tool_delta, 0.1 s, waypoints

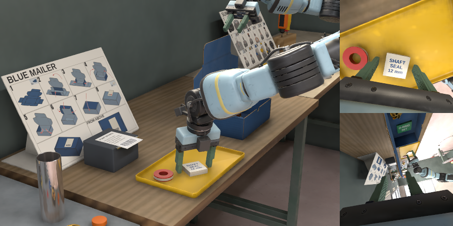R 224 353 1839, -43 56 -71, 84 -3 -53, 44. L 68 635 1310, -8 98 19, 92 0 40, 82. Base. Camera 1436, 0 34 94, 100 0 0

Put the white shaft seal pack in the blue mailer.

R499501500500500499500 L499500500500500499496 B500500500
